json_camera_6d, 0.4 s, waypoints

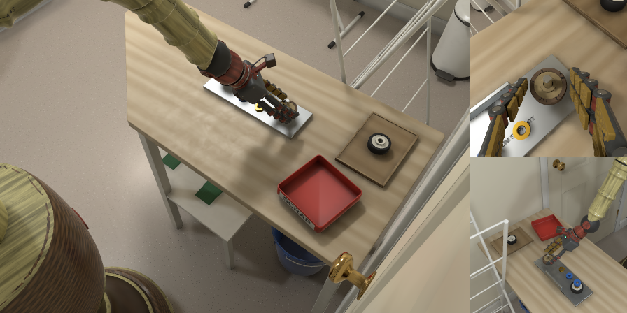R 134 -139 1129, 66 29 69, 22 81 -55, 64. Camera 926, -3 -56 -83
{"arm": {"position": [0.134, -0.139, 1.129], "rotation": [0.720, -0.511, -0.470, 0.217, 0.808, -0.548], "gripper": 0.064}}

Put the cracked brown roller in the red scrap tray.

{"arm": {"position": [0.132, -0.135, 1.136], "rotation": [0.713, -0.520, -0.471, 0.225, 0.805, -0.549], "gripper": 0.044}}
